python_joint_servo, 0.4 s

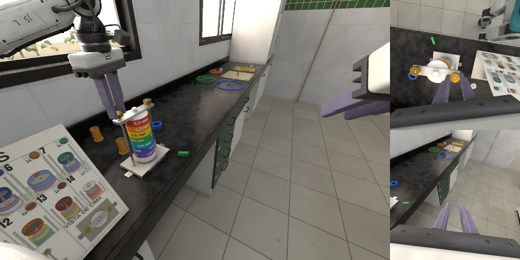R joints 128 41 -93 118 -98 77 68, 510 -103 1227, 73 16 -67, 21 -98 0, 30. L joints 137 66 -115 90 -72 109 -54, 421 424 1150, 0 0 -100, -97 -23 0, 29. Torso joints 378. Base. Head 25 34. Camera 150 38 1365, 75 35 -57, 43 -90 0
right.servo_j([2.241, 0.719, -1.618, 2.052, -1.709, 1.338, 1.195])
right.gripper.move(0.030)
left.servo_j([2.398, 1.144, -2.001, 1.563, -1.249, 1.905, -0.935])
left.gripper.move(0.029)
torso.move(0.378)
base.move(0.000, 0.000, 0.000)
head.move(0.441, 0.601)

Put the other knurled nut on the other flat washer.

right.servo_j([2.241, 0.718, -1.618, 2.049, -1.707, 1.339, 1.193])
left.servo_j([2.358, 1.149, -1.950, 1.558, -1.261, 1.922, -1.745])
left.gripper.move(0.019)
head.move(0.439, 0.600)
